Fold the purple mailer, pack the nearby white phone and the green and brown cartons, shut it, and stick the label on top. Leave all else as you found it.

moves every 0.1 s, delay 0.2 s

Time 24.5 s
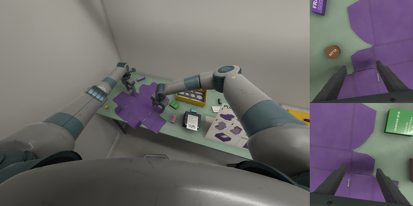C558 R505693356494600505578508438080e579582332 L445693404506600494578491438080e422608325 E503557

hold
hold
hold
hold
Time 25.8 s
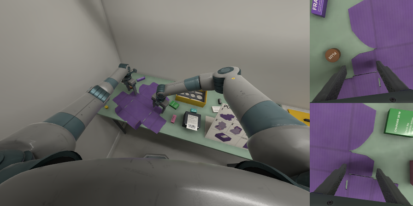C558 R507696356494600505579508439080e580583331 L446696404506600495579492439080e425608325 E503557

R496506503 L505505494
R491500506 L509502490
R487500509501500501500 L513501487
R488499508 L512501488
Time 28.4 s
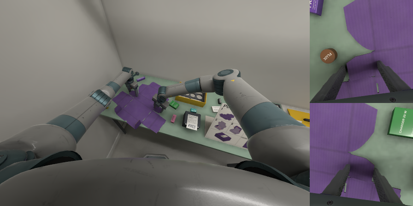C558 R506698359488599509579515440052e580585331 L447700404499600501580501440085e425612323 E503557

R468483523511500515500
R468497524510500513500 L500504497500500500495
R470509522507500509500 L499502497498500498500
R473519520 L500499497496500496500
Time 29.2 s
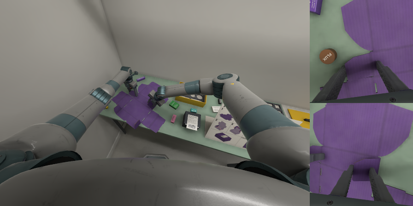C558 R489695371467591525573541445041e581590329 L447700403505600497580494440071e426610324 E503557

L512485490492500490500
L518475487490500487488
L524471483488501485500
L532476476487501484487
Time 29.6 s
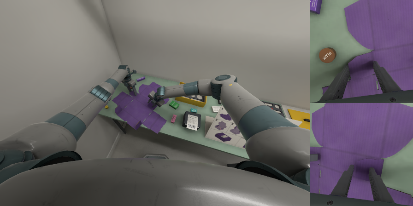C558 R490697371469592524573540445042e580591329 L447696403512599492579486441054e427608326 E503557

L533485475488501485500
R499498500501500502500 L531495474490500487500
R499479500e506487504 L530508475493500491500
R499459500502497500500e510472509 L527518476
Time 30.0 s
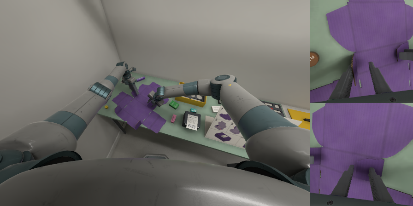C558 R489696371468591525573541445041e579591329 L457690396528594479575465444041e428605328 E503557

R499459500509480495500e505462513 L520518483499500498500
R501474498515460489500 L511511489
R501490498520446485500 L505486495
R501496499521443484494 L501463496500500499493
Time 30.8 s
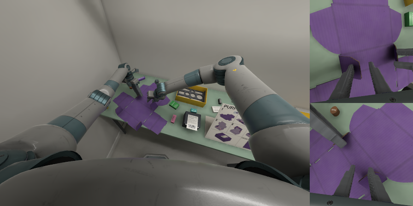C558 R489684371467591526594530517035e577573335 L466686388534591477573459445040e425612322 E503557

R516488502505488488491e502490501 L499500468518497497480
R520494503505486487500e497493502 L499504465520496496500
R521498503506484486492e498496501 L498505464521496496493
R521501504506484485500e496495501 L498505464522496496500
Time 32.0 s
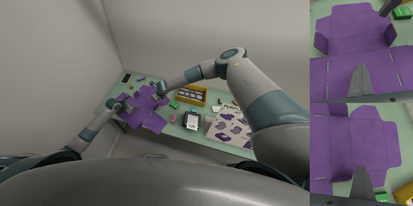C558 R506682376493593535573481566000e576566337 L464689357542580544578493438000e392642258 E503557

R509530501505489490500e492532494 L500506488508498499500
R505527499e496531493
R503516500e499521495 L501500499
hold
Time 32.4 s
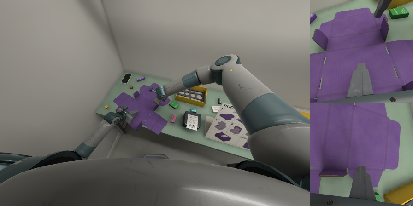C558 R510690377500591540558467574000e575572336 L464692351542571557580500440000e391644240 E503557

hold
hold
R500498499500500500500
hold
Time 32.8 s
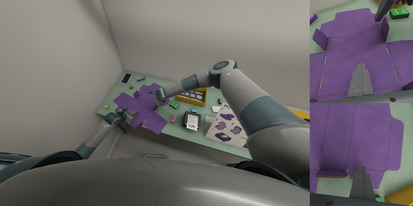C558 R511692377501591541557466575000e575577335 L464692350542571557580500440000e392644239 E503557

hold
hold
R500499491 L505508494
R499499483500499500500 L508516491
R495500477 L508521490
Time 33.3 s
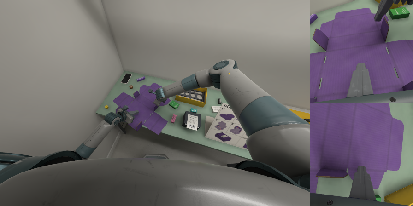C558 R510692377501591541557466575000e574577335 L464692350542571557580500440000e392644239 E503557

R491498477 L504519495
R489491481 L501513498
R489483484
R488481483
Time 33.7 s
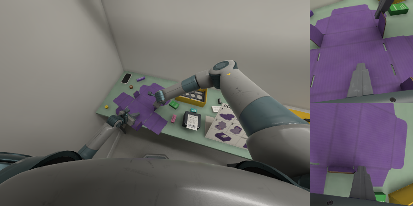C558 R509692371501591541556466575000e574578335 L466698349542570557580500440000e394645236 E503557

R486479482
R484479479
R482481477
R481485475
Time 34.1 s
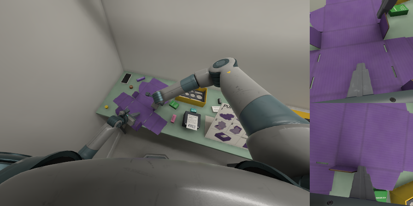C558 R506687367501591541556465575000e573575336 L466698349543569558580500440000e393645237 E503557

R480490474
R479495473
R480500473
R480505473
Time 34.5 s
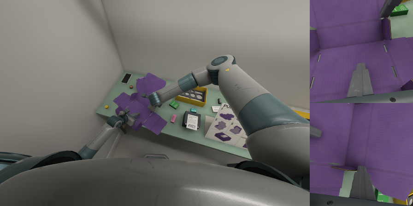C558 R500681360501591542556465575000e570573337 L466698349543569558580500440000e394645237 E503557

R482509475498500500500
R487514481492501501500
R492516488487502501500 L499507495
R498513495488502501500 L498492488
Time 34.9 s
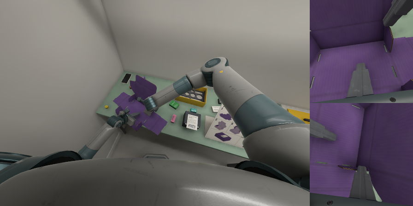C558 R494682352501591541556465575000e564576337 L466698349543569558580500440000e394645237 E503557

L496476478
L492464466e485491473
L489462454e481486462
L488468445e479482453
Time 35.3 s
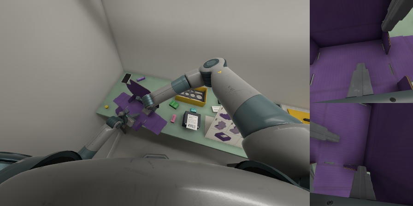C558 R492684350501595531558474577000e563576337 L465696346542570557580500440000e392645235 E503557

L488473441e479479449
R499510496498500501500 L489479439e481476445
L491486438e484473442
L494498440e491473442
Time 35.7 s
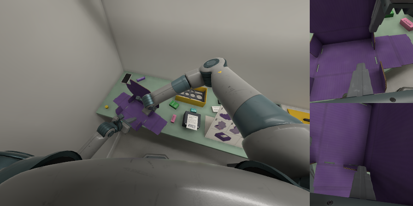C558 R492684350501595531558474577000e563576337 L461684330542571557580500440000e386639220 E503557

L498512446e498478448
L504530470e508494471
L510541495e516509495
L510535507e515513507
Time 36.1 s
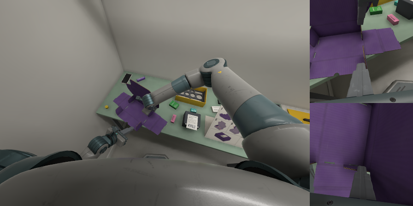C558 R492684350501595531558474577000e563576337 L459683310542571557580500440000e382631201 E503557

L506520507e508508507
Le502503503
hold
hold
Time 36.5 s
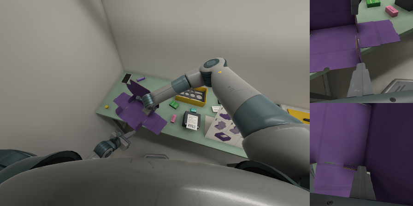C558 R492684350501595531558474577000e563576337 L461694309542571557580500440000e387633200 E503557

hold
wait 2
L499500501
hold
hold
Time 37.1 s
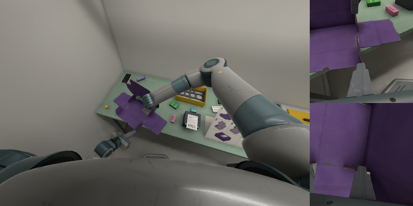C558 R492684350501595531558474577000e563576337 L461694309542571557580500440000e387633201 E503557

hold
hold
L503499503500501500500
L505499505
L506499508
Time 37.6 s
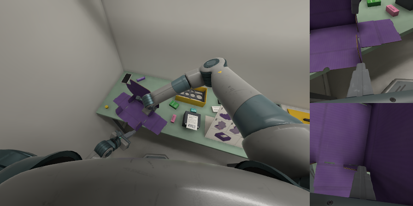C558 R492684350501595531558474577000e563576337 L461694309542571557580500440000e386633201 E503557

L507498509
L508491511
L509484512
L511479516
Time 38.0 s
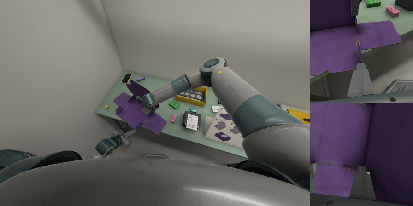C558 R492684350501595531558474577000e563576337 L463694311543571556580500440000e387635203 E503557

L514479519
L516483522
L517486523
L516488523
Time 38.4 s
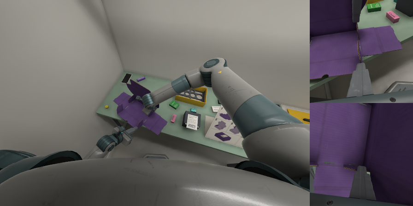C558 R493684350502595531558474577000e564576338 L466688315543571556580500440000e389637208 E503557

L516490521
L517491523
R499509496 L517495524
R498505494497500504500 L517499525
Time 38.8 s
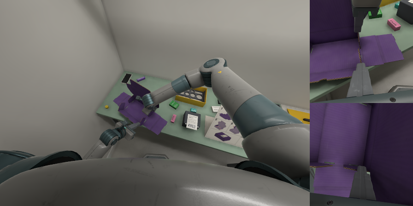C558 R492684350501595531558474577000e563576338 L470683322543571556580500440000e393642215 E503557

R496501491495500507520 L516502524
R493500486493500509500 L512506517500500500500
R489502481491500509526 L507507508
R488502481491500508500
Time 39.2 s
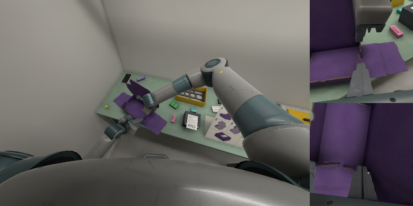C558 R492683350499595530559476577014e565576337 L475681329543570556580500440000e398646222 E503557

R489500483491500507521 L499506498
R488499483491500507500
R489501485492500507500
R492506489494500505500
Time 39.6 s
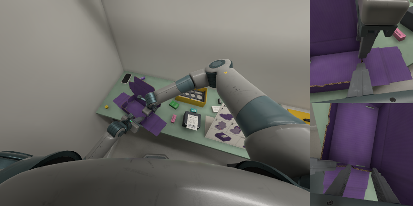C558 R489684344490597520560490579061e569577336 L477681331544570557580500439000e400647224 E503557

R496511493 L499504498499501501510
R499511497 L494493498499504503507e492498509
L489482501499508505500e480494522
L483477510499512507506
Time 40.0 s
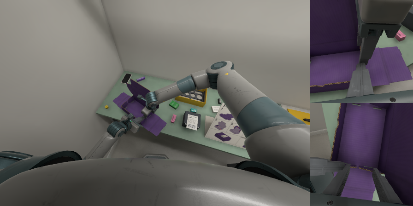C558 R485684340484598514561499579061e571579336 L477682331544570557579500439010e400647224 E503557

L482483515499517509514
L482492519498519510500
L482496521498521511506
L483497521498521511500
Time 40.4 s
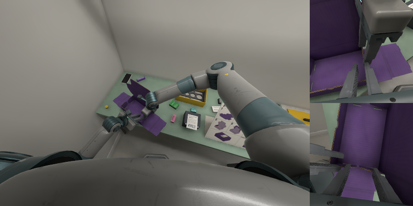C558 R485684340484598514561499579060e571579336 L473677334545573551571504430018e391644234 E503557

L483498521499521511507
L484498521499520511500
L484499521499520511507
L484499522498520511500
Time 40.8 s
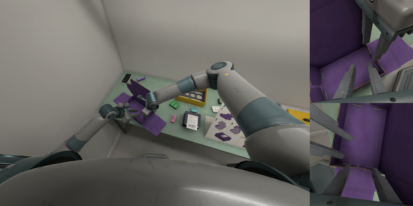C558 R485684340484598514561499579060e571579336 L467676340546580538552511415031e380636253 E503557

L483499522498521511507
L484499522498521511500
L483499522499521511507
L484499522499520510500
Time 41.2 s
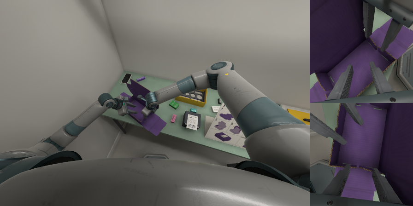C558 R485684340484598514561499579060e571579335 L462676348543587526528514405045e376629268 E503557

L484499521499520510507
L484498521498520511500
L484498521498520511500
L484498522498520511500
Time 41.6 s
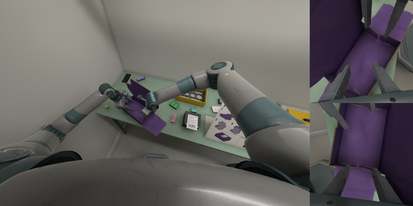C558 R485684340484598514561499579060e571579335 L456676355537592515503515401059e375622281 E503557

L484499521499521511500
L484499522499521511500
L484499521499521511500
L485500521499520511500
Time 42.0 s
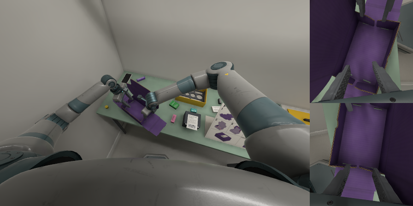C558 R485684340484598514561499579060e571579335 L450675362527596505478512403059e378617293 E503557

L485501521499520511500
L484504521499519511500
L485507520499518510500
L490506514500512507500
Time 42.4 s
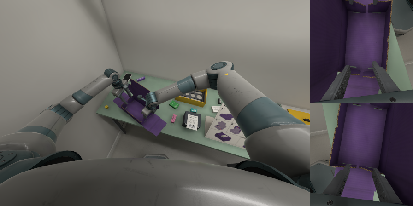C558 R485684340484598514561499579060e571579335 L445676369516599499454506411059e382612303 E503557

hold
hold
L500500500
L500500500500500500500
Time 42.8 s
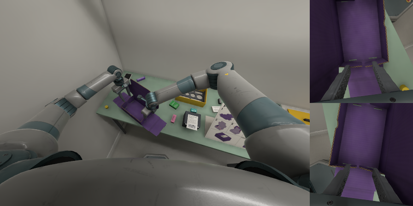C558 R485684340484598514561499579060e571579335 L441677374506600496440501420059e386609308 E503557

hold
hold
L499510498500502500500
L498520497500503500500
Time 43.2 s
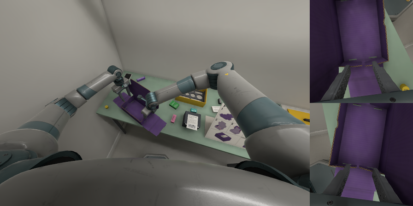C558 R485684340484598514561499579060e571579335 L440678375506600496440501420059e386609308 E503557

L498526497
R503508498499500500496 L499523499
R506498495498504500500 L500515500
R509490491497510500489
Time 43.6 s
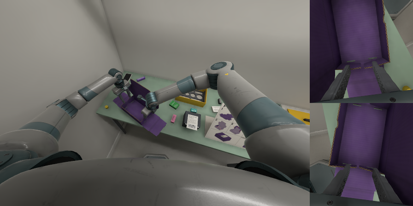C558 R485684340484598514561499579059e571579335 L440684374506600496438501422059e387610307 E503557

R513489488496516500500 L499511498500500501503
R515491488496521500480
R517497486496523500500
R517501485496524500492
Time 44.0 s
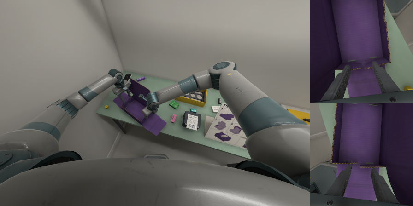C558 R488682337485598513570501572041e573579335 L440684375506600497438501422060e387611308 E503557

R517503485496524500500
R516505485496523499493
R516505485497523499500
R516505485497524499492
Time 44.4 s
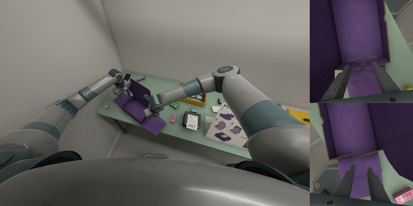C558 R494682332489599512587504550026e578582333 L439684375506600497438501422060e387611308 E503557

R517505485497524500500
R517506486497524500493
R517506485496524500500
R516506485496524499496
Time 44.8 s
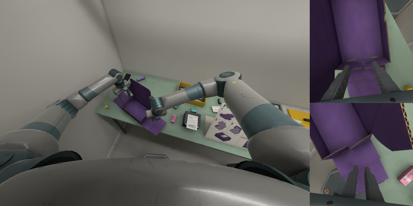C558 R499684327493599511597504524011e582588331 L439684375506600497438501422060e387611308 E503557

R517506485496524499500
R516505485497524499495
R516506485497524500500
R517506485497524500500
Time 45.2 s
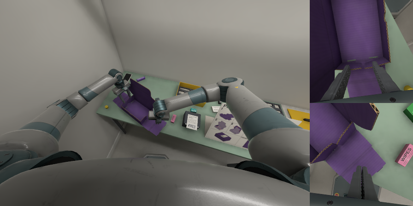C558 R505686323496600508600504496000e587593327 L439684375506600497438501422060e387611308 E503557

R516506485496523500500
R516506486496523499500
R516508486496524499500
R515509486497524499500
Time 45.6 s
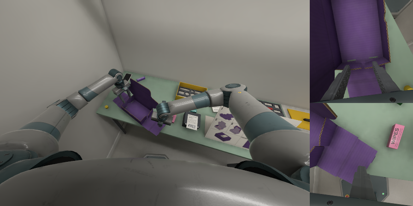C558 R510688318498600505595503468000e592598323 L439684375506600497438501422060e387611308 E503557

R515515487497522500500
R512519489497519500500
R508517492498512500500
hold
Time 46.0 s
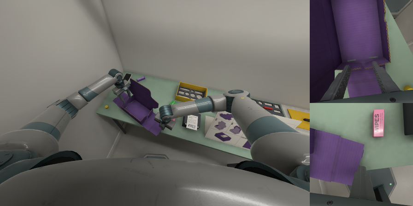C558 R515692313500600501583501444000e597603318 L439684375506600497438501422060e387611308 E503557

R501503499500502500500
hold
hold
hold
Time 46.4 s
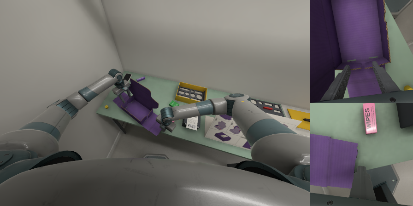C558 R517695312500600500578500437000e598607315 L439684375506600497438501422060e387611308 E503557

hold
hold
R499500501
hold
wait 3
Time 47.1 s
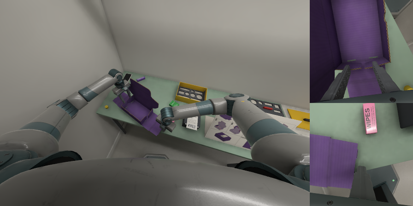C558 R517695312500600500578500437000e598607315 L439684375506600497438501422060e387611308 E503557

R500508500
R501515500500499500500
R501518500
R499515502
R493509507
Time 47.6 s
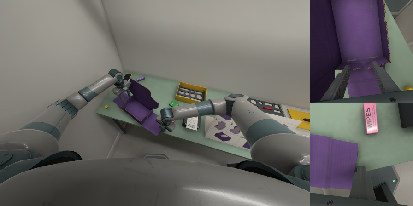C558 R517697312500600500578500438000e598607314 L439684375506600497438501422060e387611308 E503557

R487504511
R488500510
R492498506
R492491506
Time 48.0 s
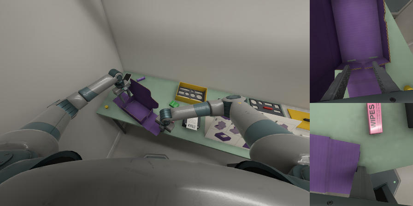C558 R515701314500600500579500438000e596609314 L439684375506600497438501422060e387611308 E503557

R493483506
R490475508
R488473510
R484473512
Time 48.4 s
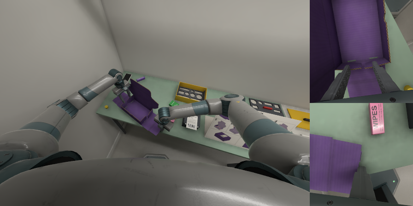C558 R514699314501600499579498438000e594608316 L439684376506600497438501422060e386611308 E503557

R481476515502500501500
R479481517504500501500
R478486517507500502510
R478483517511500502500
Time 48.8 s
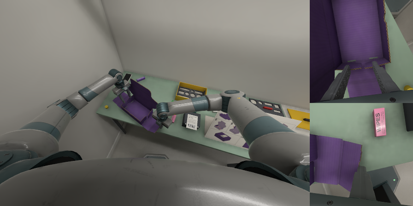C558 R510690317501600499578499438000e592604319 L439684376506600497438501422060e386611308 E503557

R478476517516500501525
R477471517520501501500
R476472518522502501522
R473478520523503501500
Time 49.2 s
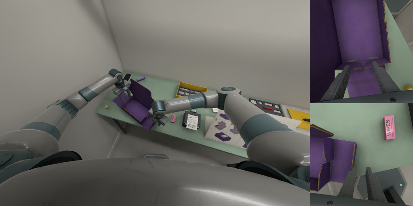C558 R504684323500599510578507438028e587602322 L440684375506600497438501422060e387611308 E503557

R471484522523504501521
R467494525522504500500e455504505
R465503526521505499500e447497508
R468511522518505497500e441493508
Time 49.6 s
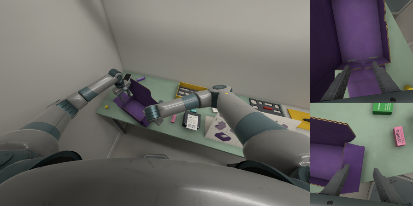C558 R495676329500594535576523439070e577602324 L439684375506600497438502422060e387611308 E503557

R473516516515504494500e440492506
R477516511511504494500e443490503
R479513509507503493480e447489502
R485514506501502489500e453492498
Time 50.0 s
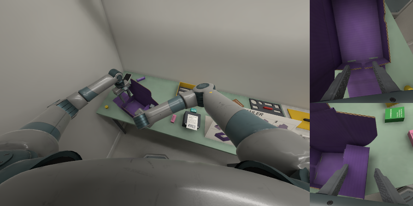C558 R485679337506583555574534441071e558601327 L440684375506600497438501422060e387611308 E503557

R492520500495501484485
R499525494490501481500
R505528490487501481484
R508523490487500484500
